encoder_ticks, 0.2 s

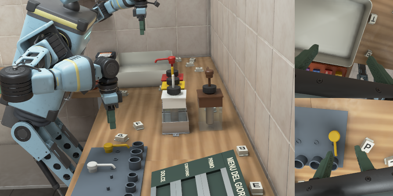R joints 141 101 -122 139 -98 89 24, 285 -410 109, 0 0 -100, -26 97 0, 48. L joints 123 78 -73 117 104 -112 41, 383 404 291, 0 0 -100, -2 -100 0, 110. Torso joints 424. Base. Camera 481 -1792 684, -4 94 -33, 100 2 -6
3648,3201,655,3633,930,3061,2326,48,3445,2936,1221,3379,3230,779,2514,110,424,0,0,2048

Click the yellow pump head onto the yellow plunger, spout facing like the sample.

3623,3264,665,3618,901,3065,2373,48,3445,2936,1221,3378,3229,779,2513,110,424,0,0,2048
